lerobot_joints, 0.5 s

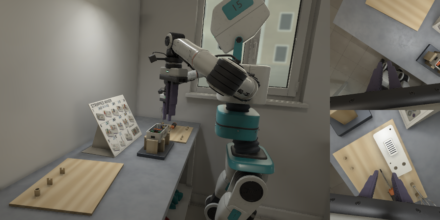R joints 107 62 -121 97 -83 73 -21, 461 -373 111, 0 1 -100, 79 -62 -1, 41. L joints 116 76 -87 126 -67 109 95, 318 320 308, 1 0 -100, 65 -76 0, 15. Torso joints 373. Base. Camera 167 1175 486, 19 -96 -20, -98 -21 6
{"right_j1.pos": 107.1, "right_j2.pos": 62.3, "right_j3.pos": -121.4, "right_j4.pos": 96.8, "right_j5.pos": -83.4, "right_j6.pos": 73.2, "right_j7.pos": -20.7, "right_grip.pos": 32, "left_j1.pos": 116.3, "left_j2.pos": 75.6, "left_j3.pos": -86.8, "left_j4.pos": 125.7, "left_j5.pos": -67.5, "left_j6.pos": 108.7, "left_j7.pos": 94.6, "left_grip.pos": 12, "t1.pos": 373.5, "forward.pos": 0.0, "left.pos": 0.0, "turn_left.pos": 0.0}

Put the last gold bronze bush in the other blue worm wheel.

{"right_j1.pos": 101.5, "right_j2.pos": 66.4, "right_j3.pos": -121.5, "right_j4.pos": 78.3, "right_j5.pos": -80.7, "right_j6.pos": 70.2, "right_j7.pos": 5.1, "right_grip.pos": 32, "left_j1.pos": 116.4, "left_j2.pos": 75.5, "left_j3.pos": -86.8, "left_j4.pos": 125.6, "left_j5.pos": -67.4, "left_j6.pos": 108.9, "left_j7.pos": 94.6, "left_grip.pos": 12, "t1.pos": 373.0, "forward.pos": 0.0, "left.pos": 0.0, "turn_left.pos": 0.0}
